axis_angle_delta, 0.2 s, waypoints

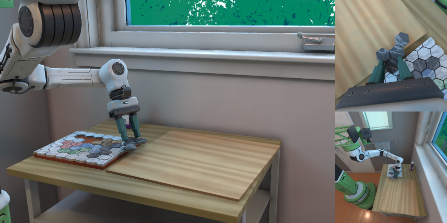R 702 -48 65, -30 -32 -90, -73 68 0, 37. Base. Camera -498 -452 496, 94 22 -27, 22 -98 -2

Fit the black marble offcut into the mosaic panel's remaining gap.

position: 0.5 1.2 0.0; rotation: 0.00 0.00 -1.00 9.5; gripper: 2.5
base: 0.0 0.0 0.0
